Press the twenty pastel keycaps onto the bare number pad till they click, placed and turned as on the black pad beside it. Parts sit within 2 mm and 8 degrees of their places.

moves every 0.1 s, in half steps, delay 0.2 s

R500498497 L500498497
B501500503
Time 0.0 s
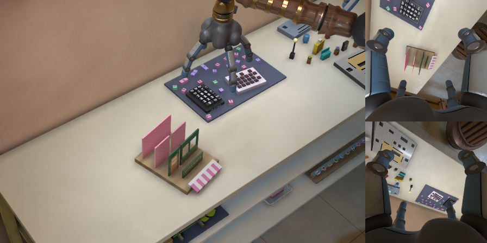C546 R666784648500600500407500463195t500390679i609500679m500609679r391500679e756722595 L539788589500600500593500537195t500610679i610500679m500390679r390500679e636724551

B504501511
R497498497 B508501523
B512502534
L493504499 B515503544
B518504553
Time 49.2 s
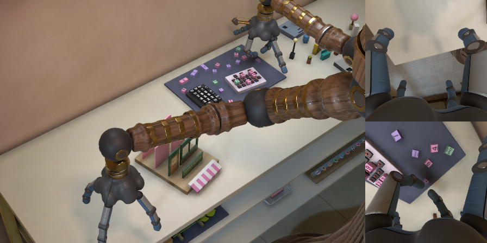C546 R590858692500600500581500558018t500481663i646500658m500519663r354500657e657789611 L470831479500600500539500592195t500610679i610500679m500390679r390500679e565766520

R500500497
R501512496500498500500
R501526496
R501528499
R501524499
R501516499
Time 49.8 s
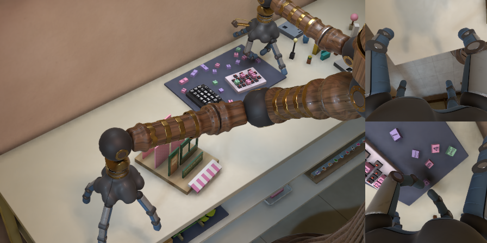C546 R590862692500600500581500559018t500481663i646500658m500519663r354500657e656789611 L470831479500600500539500592195t500610679i610500679m500390679r390500679e565766520

R501508496t500503500m500497500
Rt500505500m500495500
R501498499m500495500
Rt500505500m500495500
Rt500501500m500499499
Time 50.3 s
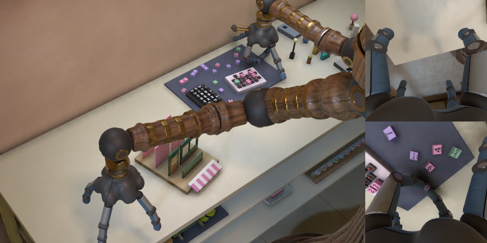C546 R590866692500600500581500559011t500485663i646500658m500516663r354500657e656790611 L470831479500600500539500592195t500610679i610500679m500390679r390500679e565766520

Rt500502498i499500501m500496497r502500502
R501496499t500503497i495500504m500494495r507500506
R501486499i491500507
R501472496i492500507r508500506
R501454496i492500506m500495497r508500506
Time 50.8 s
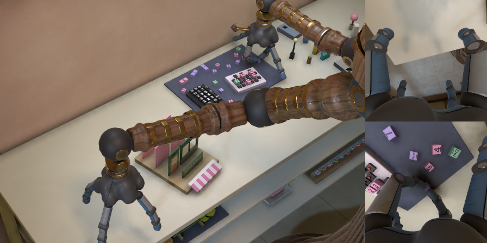C546 R590865692500600500581500559008t500486663i643500660m500514663r357500660e656790611 L470831479500600500539500592195t500610679i610500679m500390679r390500679e565766520

R500446497500498500500i492500506r508500506
R494458489500486500500i493500505r508500505e505494510
R485476475500470500500i493500504r508500505e506498503
R470490453501444501500r508500505e504506490
R458496434500420503500i496500502r508500505e502510480
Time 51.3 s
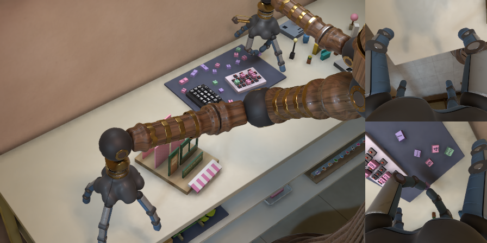C546 R589855690500600500576500565008t500486663i631500669m500514663r369500669e657790610 L470831479500600500539500592195t500610679i610500679m500390679r390500679e565766520

R452496425500410503500i495500503e502508480
R451496427502410504500i494500503r504500502e504504487
R451502427500410503500e505502494
R454504429499412504500e504498504
R460504438497422503500
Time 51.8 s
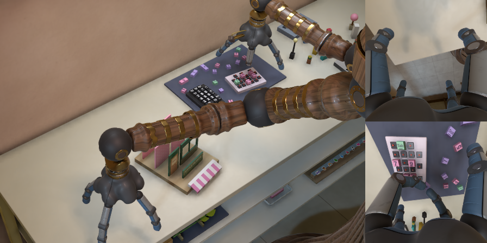C546 R577854672497600501508499600008t500486663i623500674m500514663r378500674e659792604 L470831479500600500539500592195t500610679i610500679m500390679r390500679e565766520

R468504449497438503500
R480502468499462501500
R491498483499482501500
hold
hold
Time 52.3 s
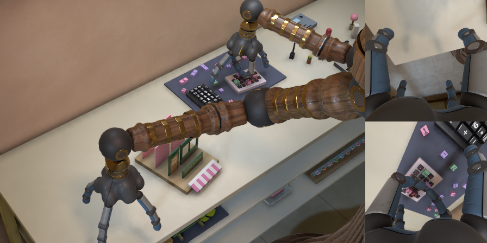C546 R568855659496600498452500588008t500486663i621500674m500514663r379500674e659792605 L470831479500600500539500592195t500610679i610500679m500390679r390500679e565766520

R501498499500500500500
hold
Rm500496498
R501508499i503500499m500497498r497500499
R503520500t500502498i506500497r494500497
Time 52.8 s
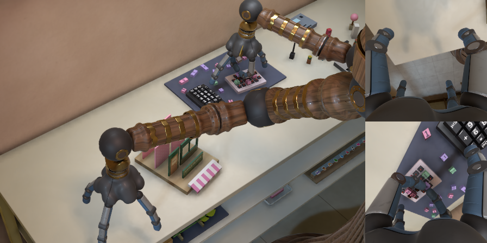C546 R568855659495600497451500587008t500486663i621500674m500514663r379500674e659792606 L470831479500600500539500592195t500610679i610500679m500390679r390500679e565766520

R501518499t500502499i508500496m500498498r492500495
R503508497t500501499i505500497m500498499r495500497
R503504497t500501500i499500500m500499500r501500501
Rt500499500i495500503m500501501r505500503
Rt500498500m500503501
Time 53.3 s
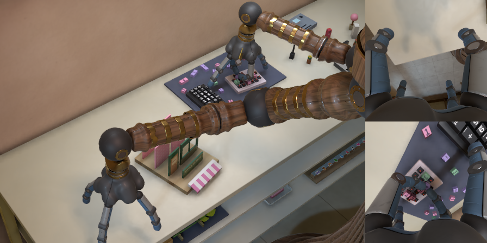C546 R568859659495600497451501587007t500486662i628500671m500513662r371500670e659792605 L470831479500600500539500592195t500610679i610500679m500390679r390500679e565766520

Rt500497500m500504501
R500498497t500497500m500505501
R500494497t500497500m500506501
R501486499i506500496r494500496
R500478500t500498500i514500491r486500491e502494515
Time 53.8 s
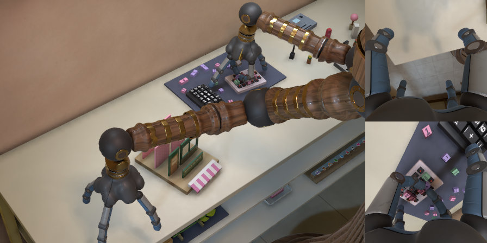C546 R568859659495600497451500587013t500483663i623500674m500516663r377500674e659792605 L470831479500600500539500592195t500610679i610500679m500390679r390500679e565766520

R489482506501504499500t500498501i515500490m500502500r484500489e494488530
R472490515501510499500t500498500i515500489r486500490e482480546
R453498527501516499500i510500492r490500492e467468568
R439502539501520496500i508500494r493500494e449460575
R435504543501522496500e433460569
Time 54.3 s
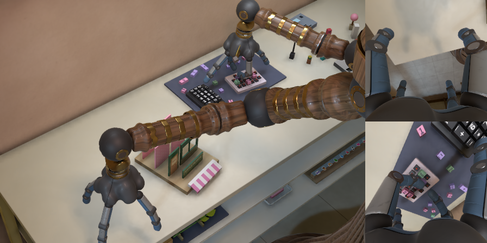C546 R563856662496600498456500590020t500480663i640500663m500520663r360500663e656788614 L470831479500600500539500592195t500610679i610500679m500390679r390500679e565766520

R435506540503522497500i502500498r497500498e430462555
R446502532504518498500e439466542
R467498518503512500500i503500497
R488498508
hold
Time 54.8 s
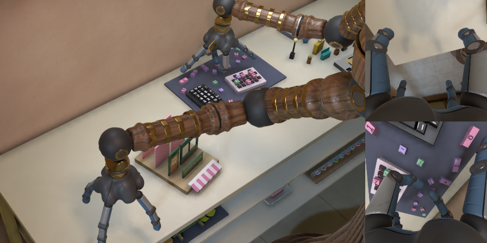C546 R546858673501600500473501596021t500480663i643500661m500520663r353500657e640778628 L470831479500600500539500592195t500610679i610500679m500390679r390500679e566766520

hold
hold
R500498497
R500504497
R501518499500504500500
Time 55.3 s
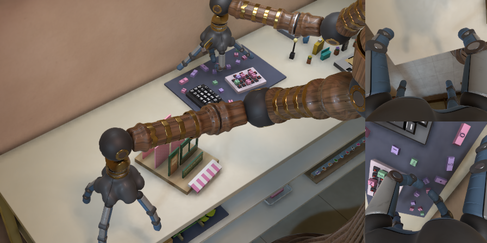C546 R546858673500600500474500597021t500480663i644500660m500520663r354500658e639778628 L470831479500600500539500592195t500610679i610500679m500390679r390500679e566766520

R501528499
R501526496
R503520497
R501512499
R501506499t500504500i502500498m500495499
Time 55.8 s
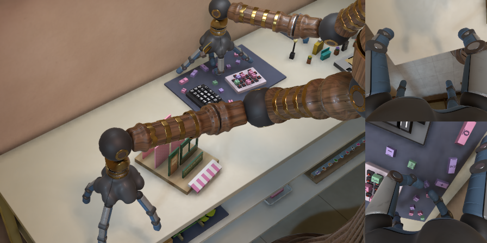C546 R545864673500600499476501597021t500480663i644500660m500520663r354500658e638779626 L470831479500600500539500592195t500610679i610500679m500390679r390500679e566766520

Rt500505500
Rm500495499
Rt500505500m500495500
Rt500505500m500496500
Rt500505500m500496500
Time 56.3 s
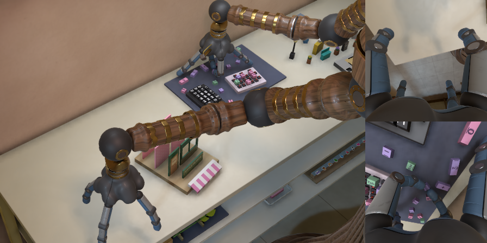C546 R545866673500600500476500597012t500484663i643500660m500516662r354500658e638779626 L470831479500600500539500592195t500610679i610500679m500390679r390500679e566766520

Rt500501499m500497498
Rt500502497i499500501m500494495r504500503
R501496499i495500504r508500507
R500482497i493500505r508500507
R500466497i493500505m500495496r508500506
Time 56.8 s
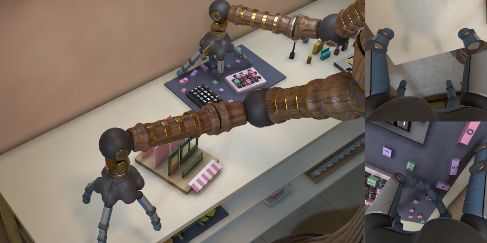C546 R545866673500600500476500597009t500486663i642500661m500515663r356500660e638779626 L470831479500600500539500592195t500610679i610500679m500390679r390500679e566766520

R503450497i492500505r507500505
R508448497i492500505r505500504e509494511
R524464495500496500500i492500505r507500505e520500505
R545480493500492500500i492500505e534510490
R575492487500486500500i492500504r502500501e556522473
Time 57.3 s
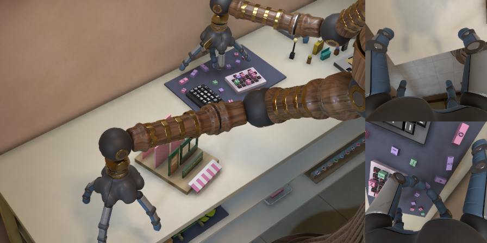C546 R546855673500600500475500597009t500486663i630500669m500514663r366500667e642779627 L470831479500600500539500592195t500610679i610500679m500390679r390500679e566767520

R596498483499480499500r501500500e563536450
R601500482499480499500e548546422
R600502484499480499500r503500502e526550401
R591504484500482497500r505500503e514542406
R579506486500484497500e507530422
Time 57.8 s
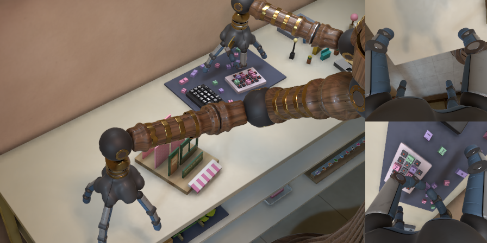C546 R569854671499600500461500592009t500486663i621500674m500514663r371500671e657791608 L470830479500600500539500592195t500610679i610500679m500390679r390500679e565766520

R553504490500488497500e503514453
R531504493e502504483
R514502497
hold
R501498496
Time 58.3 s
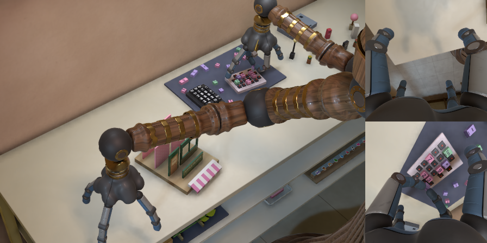C546 R584855669499600500451500587009t500486663i621500674m500514663r376500673e658795595 L470831479500600500539500592195t500610679i610500679m500390679r390500679e565766520

R501498496501500499500
hold
Rm500496497r501500500
R500508497t500502498i502500499m500497498
R500520497i505500498m500498498r498500498
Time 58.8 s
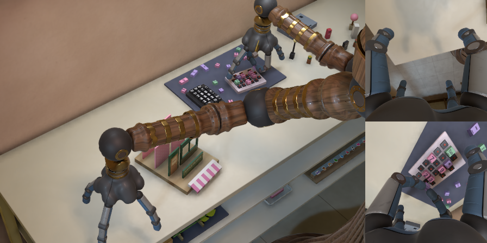C546 R584855669500600500451500587009t500486663i621500674m500514663r376500673e658795595 L470831479500600500539500592195t500610679i610500679m500390679r390500679e565766520

R501520496i508500496m500498499r494500496
R501512496t500501499i507500496r494500496
Rt500499501i507500495m500500501r492500495
R501502499t500497501i510500493m500503501r490500494
R501500499t500494501i511500492m500506501r489500493
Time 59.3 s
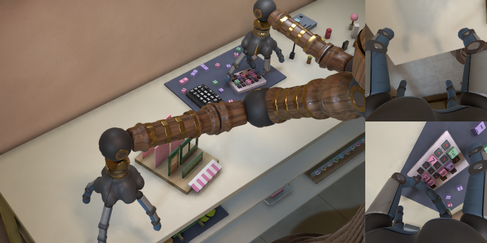C546 R584860668500600500451500587006t500487661i628500670m500513662r372500670e657796594 L470831479500600500539500592195t500610679i610500679m500390679r390500679e565766520

hold
Rr496500497
R501494499i504500498r496500497
R500486497i504500497r495500496
R500480497t500498500i504500497m500502500r495500496
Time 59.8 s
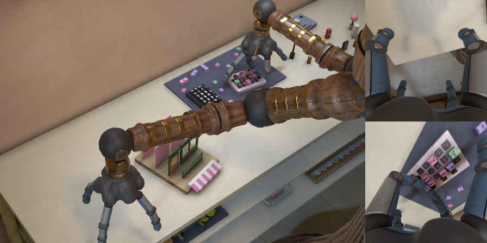C546 R584860668500600500451500587017t500481663i640500662m500518663r360500663e657796594 L470831479500600500539500592195t500610679i610500679m500390679r390500679e565766520

R492482503500506500500i503500497
R475486512500514500500r498500498
R450494524500528500500e497470585
R428502536500540500500i501500499e493452616
R422504542500542500500r497500497e476446614
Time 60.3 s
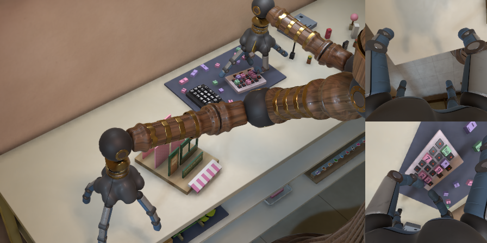C546 R580856670500600500458500591021t500479663i645500658m500520663r355500659e657793604 L470831479500600500539500592195t500610679i610500679m500390679r390500679e565766520

R426504538500540503500e458456584
R440502529502534504500
R464498515502520504500
R485498505500510503500
R497498500
